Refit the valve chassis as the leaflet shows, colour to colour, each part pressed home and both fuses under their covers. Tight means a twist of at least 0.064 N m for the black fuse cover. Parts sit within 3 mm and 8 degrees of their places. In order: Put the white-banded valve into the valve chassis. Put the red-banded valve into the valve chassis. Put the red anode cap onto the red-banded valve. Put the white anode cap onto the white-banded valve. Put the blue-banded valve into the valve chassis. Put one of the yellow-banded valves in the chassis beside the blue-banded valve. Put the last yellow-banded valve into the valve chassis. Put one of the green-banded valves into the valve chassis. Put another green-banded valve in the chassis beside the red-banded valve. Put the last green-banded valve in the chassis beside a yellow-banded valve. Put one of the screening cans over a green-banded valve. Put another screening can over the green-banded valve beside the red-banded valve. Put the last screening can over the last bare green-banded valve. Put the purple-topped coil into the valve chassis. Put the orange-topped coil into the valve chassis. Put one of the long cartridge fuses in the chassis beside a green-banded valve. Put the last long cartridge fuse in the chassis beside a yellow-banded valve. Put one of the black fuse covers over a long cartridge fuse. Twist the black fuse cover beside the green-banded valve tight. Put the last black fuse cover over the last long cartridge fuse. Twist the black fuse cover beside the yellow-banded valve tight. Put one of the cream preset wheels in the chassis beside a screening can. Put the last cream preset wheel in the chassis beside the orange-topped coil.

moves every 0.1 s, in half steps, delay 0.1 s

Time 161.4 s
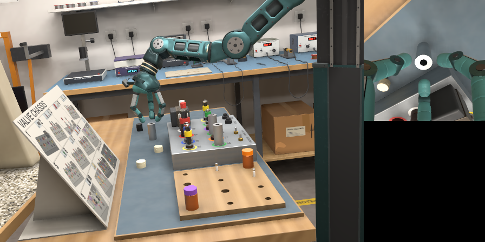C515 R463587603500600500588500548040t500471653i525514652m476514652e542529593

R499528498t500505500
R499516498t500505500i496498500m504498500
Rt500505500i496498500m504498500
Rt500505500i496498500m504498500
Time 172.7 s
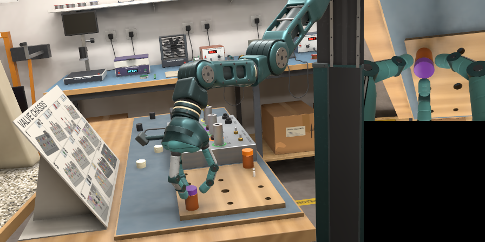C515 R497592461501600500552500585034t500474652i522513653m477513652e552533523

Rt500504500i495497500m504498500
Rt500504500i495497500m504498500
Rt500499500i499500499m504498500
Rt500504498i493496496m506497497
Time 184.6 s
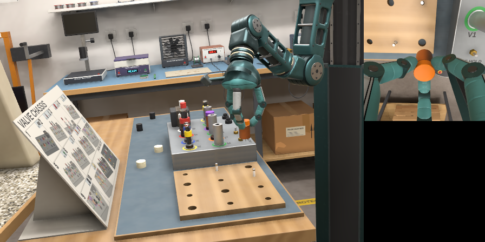C515 R534570515500600499541501591022t500481652i517510652m483510652e585551562

R471456562502498499500
R464478573
R458494582
R455502588502498499500
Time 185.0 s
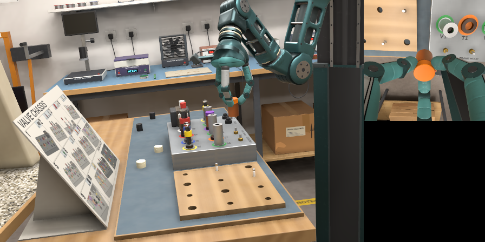C515 R527560528500600499540501592022t500481652i517510652m483510652e577549563

R458518582
R465534572
R477556552
R485566530501498502500
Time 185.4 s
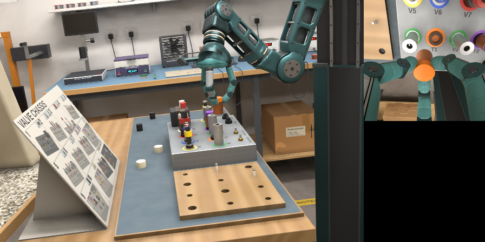C515 R518563546501600499539500592022t500481652i517510652m483510652e575548570

R493560513
R498542504
R501524502
hold
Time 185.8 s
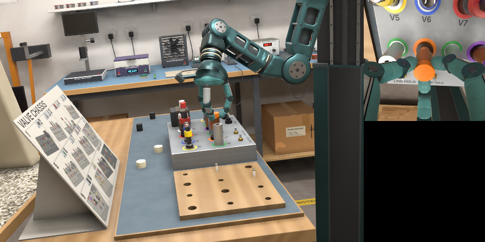C515 R516575550500600500538500593022t500481652i517510652m483510652e580550572

R500500500
hold
hold
hold
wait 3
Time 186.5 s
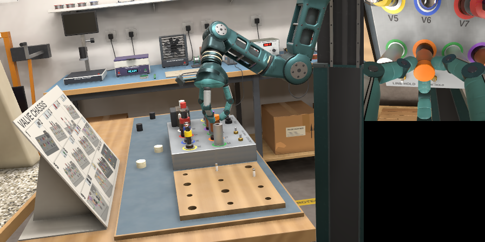C515 R516577550500600500538500593022t500481652i517510652m483510652e581550572

R500504500
R500512500
R500516500
R500516500
R500516500
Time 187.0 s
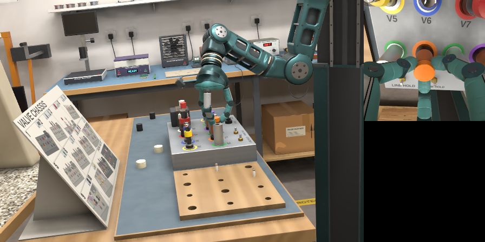C515 R516579550500600500538500593022t500481652i517510652m483510652e582551572

R500516500
R502514499
R502518499
R500520500t500520490i474486484m526486484
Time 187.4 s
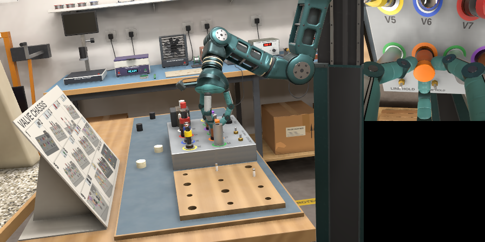C515 R516581550499600500538501593022t500481652i517510652m483510652e583551572

R500520500
hold
hold
R499508498
R502500499t500515493i480488489m520489489
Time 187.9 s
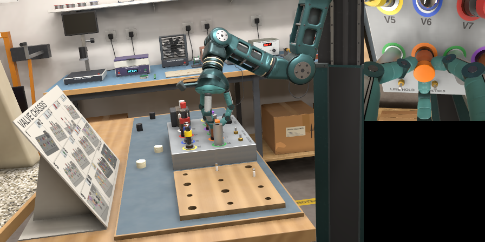C515 R516581550499600499538501593022t500481651i517510652m483510652e583551572

R502500499t500505498i493496497m507496497
Rt500499500i500500499m499500500
Rt500499500i501500500
Rt500498500i501501500m499501500
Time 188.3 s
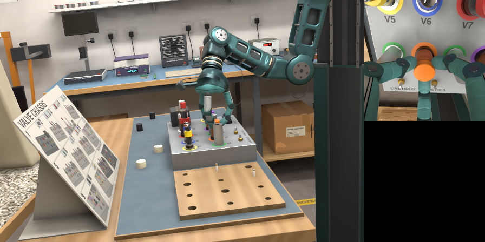C515 R516581550500600500538500593025t500479652i518511652m482511652e583551572

Rt500498500i501501500m498501500
Rt500495500i504503500m495503500
Rt500495500i505503500
hold
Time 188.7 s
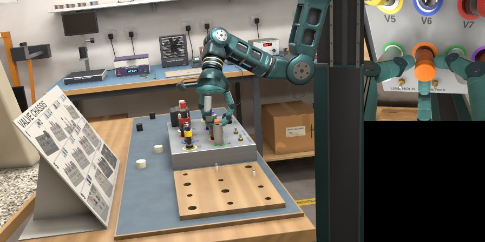C515 R517581550500600500538500593033t500475652i521512652m479512652e583551572

Ri502501500
R498496501
R497480500
R500466497t500502500i497499500m502499500
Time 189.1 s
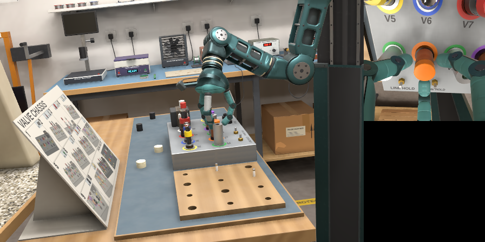C515 R517580550500600500538500593038t500473652i524514653m477514652e583551572

R504460486t500507500i496497500m504498500
R510464471t500509500
R520472445t500504500i495497500m504498500
R528482423t500504500i495497500m504498500
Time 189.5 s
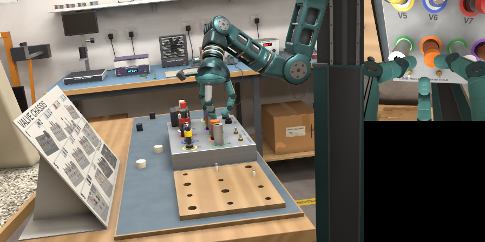C515 R518572546500600500538500593028t500480652i520512653m480512652e580550571

R533492410m504498500
R535498403499498498500i497498499m503498499
R536500401t500509496i489494494m511494494
R536500404t500501500i497499499m502499499
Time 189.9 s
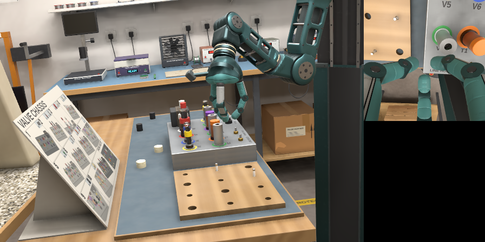C515 R525570525500600500537500593019t500483652i516509652m484509652e581550565

R534504406t500505498i492496497m507496497
R533510407498498501500t500495502i505503503m496502503
R530528419
R524550437
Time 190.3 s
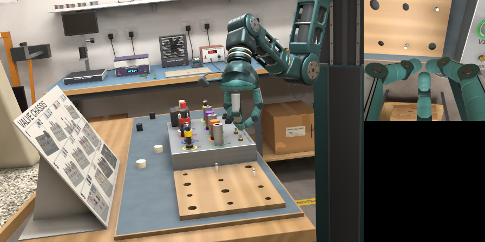C515 R532571507500600500537500593008t500486651i510506650m489506650e582549558

R516570459
R508578475
R504566489
R502548499
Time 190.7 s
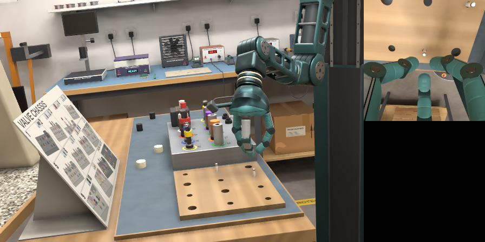C515 R536587496500600500536500593018t500482652i515509652m485508652e586550557

R500526503
R498508501
hold
hold
R501514502
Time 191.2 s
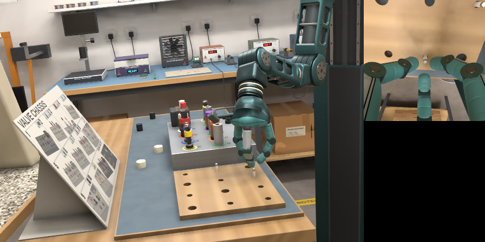C515 R536592496500600500536500593018t500482652i515509652m485509652e587550558

R501528502t500502500i498499500m501499500
R501528502t500504500i496498500m503498500
R501522502t500504500
R501514502t500504500i496498500m503498500
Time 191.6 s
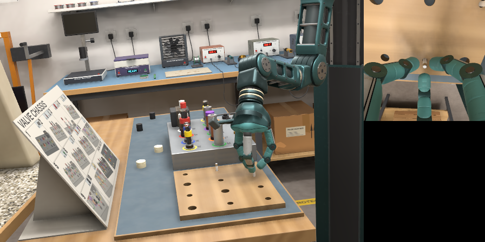C515 R536596496500600500536500593015t500484652i514508652m486508652e588551559

Rt500504500i496498500m503498500
Rt500504500i496498500m503498500
Rt500504500i496498500m504498500
Rt500504500i496497500m504498500
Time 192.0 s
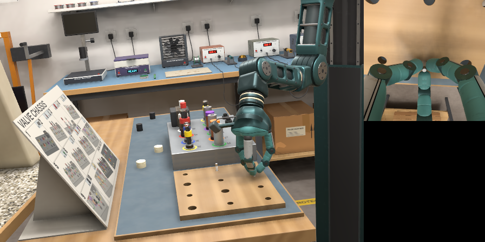C515 R536598497500600500536500593007t500488652i510506652m489506652e588551560

Rt500501500i498499499m501499500
R500498500t500504498i494496496m505497497
R499484498t500507495i490494493m509495493
R498466501
